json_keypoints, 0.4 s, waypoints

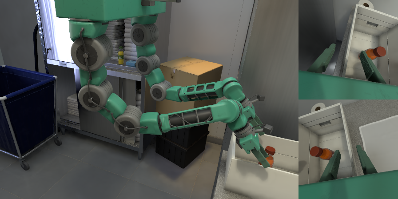R 649 -113 193, 69 0 -72, 1 -100 0, 46. L 646 129 194, 69 1 -72, 0 -100 0, 72. Base. Camera 452 -875 729, -31 85 -43, 93 36 4
{"right": {"points": [566.0, -113.9, 279.8, 648.6, -80.3, 193.0, 649.1, -146.5, 193.0]}, "left": {"points": [562.7, 128.0, 279.9, 646.2, 82.5, 193.4, 645.8, 174.9, 193.7]}, "base": [0.0, 0.0, 0.000]}

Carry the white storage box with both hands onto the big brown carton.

{"right": {"points": [579.5, -114.5, 231.9, 662.3, -86.3, 145.2, 662.8, -141.5, 145.3]}, "left": {"points": [575.9, 127.1, 231.3, 659.4, 100.1, 144.9, 659.1, 155.4, 145.1]}, "base": [-0.1, -0.1, 0.000]}
